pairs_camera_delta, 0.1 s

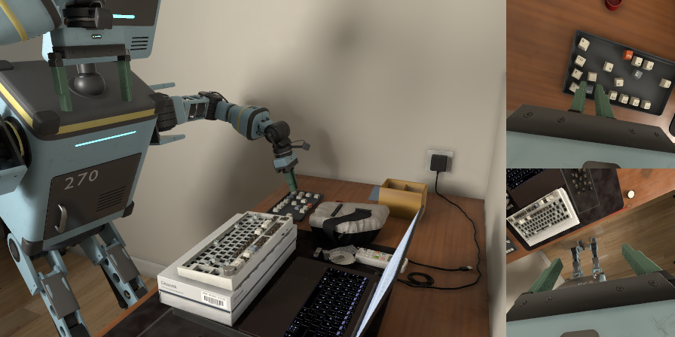R -279 -125 735, 3 95 31, -61 26 -75, 110. L 146 67 1475, 29 94 17, -41 28 -87, 17. Base. Camera 1319, -2 -95 -31

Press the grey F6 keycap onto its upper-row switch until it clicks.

R: position x=+0 y=+0 z=+0 | L: position x=+0 y=+4 z=+1 rotation rx=+0.1 ry=-0.4 rz=-0.3 | base forward=+0 left=+0 turn_left=+0.0
